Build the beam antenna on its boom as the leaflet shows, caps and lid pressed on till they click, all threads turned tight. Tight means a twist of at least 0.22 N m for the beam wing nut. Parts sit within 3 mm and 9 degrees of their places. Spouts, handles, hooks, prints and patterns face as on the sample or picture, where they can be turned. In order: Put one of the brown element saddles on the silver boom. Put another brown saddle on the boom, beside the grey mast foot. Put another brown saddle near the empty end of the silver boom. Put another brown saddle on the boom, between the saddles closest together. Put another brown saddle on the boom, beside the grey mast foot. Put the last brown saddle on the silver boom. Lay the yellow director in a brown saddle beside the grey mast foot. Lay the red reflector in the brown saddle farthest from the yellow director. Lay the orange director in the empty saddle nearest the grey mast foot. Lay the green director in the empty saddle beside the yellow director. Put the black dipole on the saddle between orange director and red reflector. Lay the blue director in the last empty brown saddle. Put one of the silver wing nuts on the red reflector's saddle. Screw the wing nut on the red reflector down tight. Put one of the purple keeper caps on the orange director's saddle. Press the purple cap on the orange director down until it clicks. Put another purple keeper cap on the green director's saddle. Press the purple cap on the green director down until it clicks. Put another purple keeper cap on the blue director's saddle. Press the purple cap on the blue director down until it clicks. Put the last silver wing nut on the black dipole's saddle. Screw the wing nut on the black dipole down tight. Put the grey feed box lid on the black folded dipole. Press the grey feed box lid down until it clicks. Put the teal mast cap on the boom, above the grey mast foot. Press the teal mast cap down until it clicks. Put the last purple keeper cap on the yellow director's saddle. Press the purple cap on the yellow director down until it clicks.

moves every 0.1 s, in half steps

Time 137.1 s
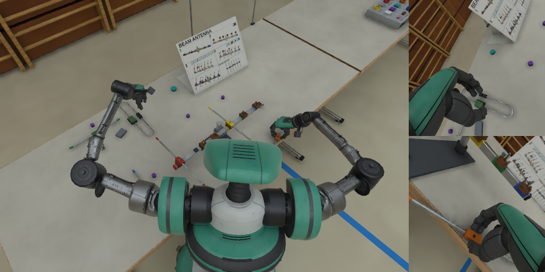C554 R587783456500600499415501552023t515528624i523566625m506566625r490540566l479539559e639724369 L424728463500600500496500400028t515475624i524432626m506431625r490459566l479461560e396708363

Rt500502501l500500501
Rt500505500i500494500m500495500
Rt499506500i500493500m500495500
Rt500501500i500498500m500495500
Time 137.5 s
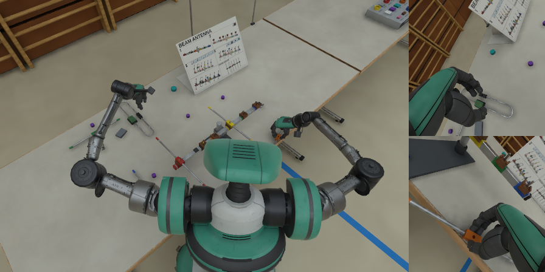C554 R587783456500600499415500552015t515531625i524560626m506561626r490540566l479539560e640724369 L424728463500600500496500400028t515475624i524432626m506431625r490459566l479461560e396708363

Rt500505499i499497499m500498499
Rt501514495i498494497m500496497r500500497l500501498
Rt502521492i498491496m500493495l501500497
Rt502521492i498490496m500491496r500500497l501501497
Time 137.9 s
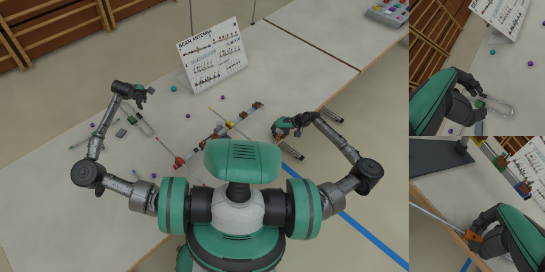C554 R587783456500600499415501552013t515532624i524560626m506561625r490540564l479539558e640724369 L424728463500600500496500400028t515475624i524432626m506431625r490459566l479461560e396708363

Ri498489496r500500497l501501497
Rm499490496r500500497
Rr500500497l500500498
Rr500500497l500500498
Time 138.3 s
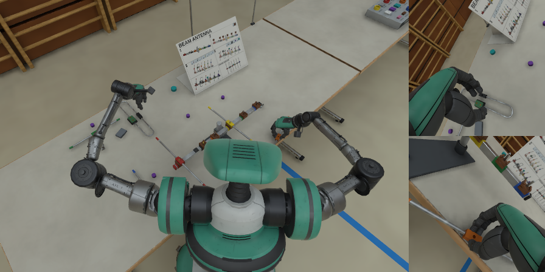C554 R587783456500600499415501552013t515533624i523560625m506561625r490540561l479540555e640724369 L424728463500600500496500400028t515475624i524432626m506431625r490459566l479461560e396708363

hold
R500496500r500501497l500501498
R500486500
R500470500
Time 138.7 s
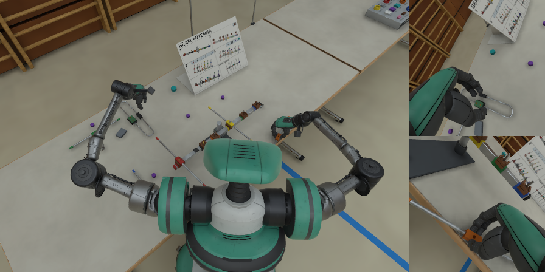C554 R587782456500600499415500552013t515533624i523560625m506561625r491541557l479541552e640724369 L424728463500600500496500400028t515475624i524432626m506431625r490459566l479461560e396708363

R500444500500492500500r499501499l500501498
R500418500500484500500
R500400500500476500500
R498396498500468500500r500501499e488472525
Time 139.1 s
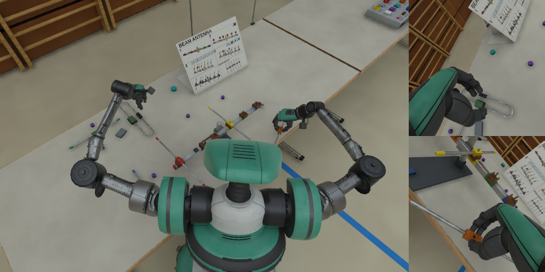C554 R587766456500600500410500543013t515533624i523560625m506561625r490542557l478542551e639721370 L424728463500600500496500400028t515475624i524432626m506431625r490459566l479461560e396708363

R482402497500460500500e481470534
R461412495500458500500
R431440489500460500500
R408470483500462500500
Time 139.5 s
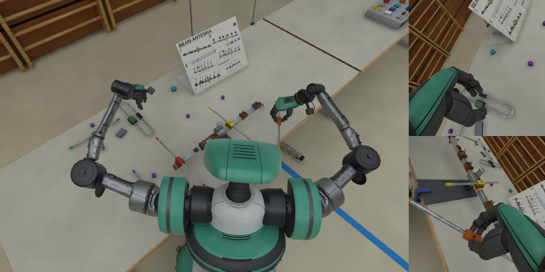C554 R579748455500600500401500515013t515533624i523560625m506561625r490543556l478542551e634716378 L424728463500600500496500400028t515475624i524432626m506431625r490459566l479461560e396708363

R396486482500462500500
R394492482498462500500e454494550
R394494480498464500500e450492548
R394492480500466502500e444494548
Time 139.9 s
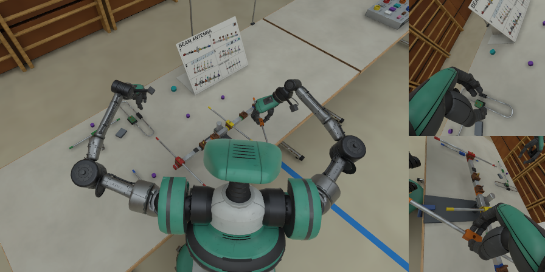C554 R556746451501600499401501487013t515533624i523560625m506561625r490543556l478542551e624715389 L424728463500600500496500400028t515475624i524432626m506431625r490459566l479461560e396708363

R394490482500466502500e437496547
R394494482500464500500e429496548
R394494482500464500500e423496546
R394492482500464502500e417494540
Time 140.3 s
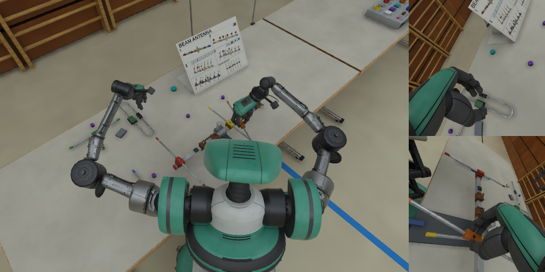C554 R533745447501600499408500462013t515533624i523560625m506561625r490543556l478542551e609714399 L424728463500600500496500400028t515475624i524432626m506431625r490459566l479461560e396708363

R394492480500466502500e411492537
R396492480502466502500e404490531
R408496483502470500500
R427496488500476500500
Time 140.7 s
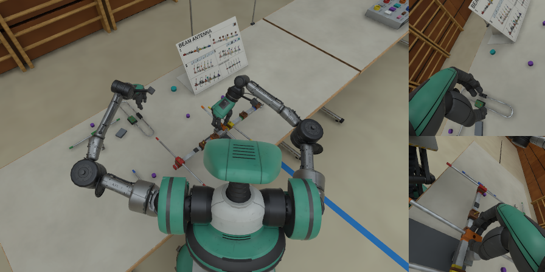C554 R512743443500600500420500440013t515533624i523560625m506561625r490543556l478542551e589712406 L424728463500600501496501400028t515475624i524432626m506431625r490459566l479461560e396708363

R455508491500484502500
R480518496
R496514498
R502504500500500500500
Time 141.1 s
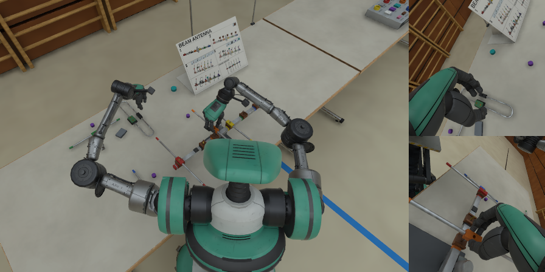C554 R505746442500600500425499434013t515533624i523560625m506561625r490543556l478542551e583713407 L424728463500600500496500400028t515475624i524432626m506431625r490459566l479461560e396708363

hold
hold
R500508496500502500500
R502516494500504500500
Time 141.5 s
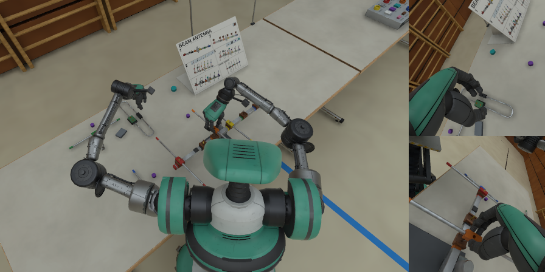C554 R505747441500600500424499434013t515533624i523560625m506561625r490543556l478542551e583714407 L424728463500600500496500400028t515475624i524432626m506431625r490459566l479461560e396708363

R502522496
R500524498
R500522500
R500518500
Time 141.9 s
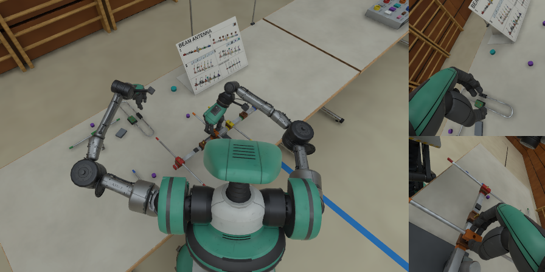C554 R505752441500600500424500435013t515533624i523560625m506561625r490543556l478542551e584716407 L424728463500600500496500400028t515475624i524432626m506431625r490459566l479461560e396708363

R500510500
hold
hold
R500504500e502494500
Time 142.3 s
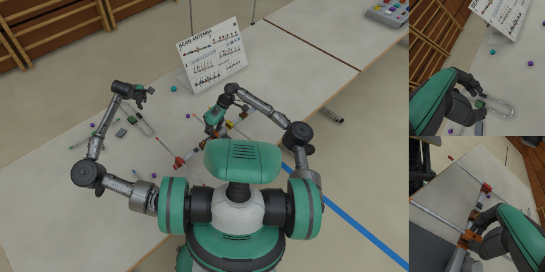C554 R505753441500600500424499435013t515533624i523560625m506561625r490543556l478542551e584717407 L424728463500600500496500400028t515475624i524432626m506431625r490459566l479461560e396708363

R502508500
R504508500
R502508500
R496506496
